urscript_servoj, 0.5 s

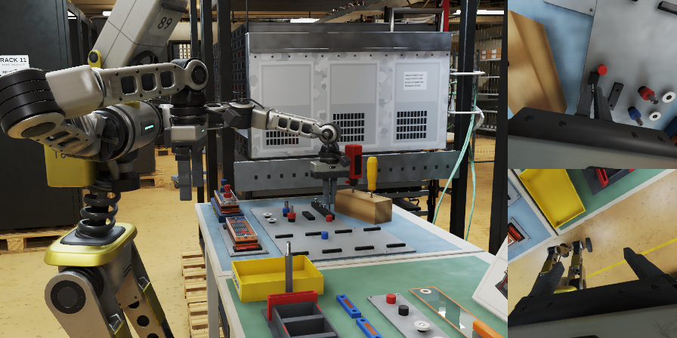R joints -8 104 32 135 -63 96 -129, 273 -297 230, 0 0 -100, 0 -100 0, 110. L joints 92 33 -108 53 -78 78 -58, 585 299 59, 0 0 -100, -97 -25 0, 8. Torso joints 432. Base. Camera 450 -1207 424, -6 98 -17, 100 6 -2
servoj([-0.1479, 1.8210, 0.5624, 2.3484, -1.1068, 1.6741, -2.2484]) # right
rq_move(0) # right
servoj([1.6108, 0.5749, -1.8888, 0.9172, -1.3595, 1.3544, -1.0072]) # left
rq_move(237) # left
set_torso([0.432])
set_base([0.000, 0.000, 0.0000])

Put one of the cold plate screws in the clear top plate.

servoj([-0.1471, 1.8205, 0.5625, 2.3481, -1.1064, 1.6752, -2.2487]) # right
servoj([1.7260, 0.6488, -1.9388, 1.2206, -1.3556, 1.3570, -0.7953]) # left
rq_move(255) # left
set_base([0.000, 0.000, 0.0001])
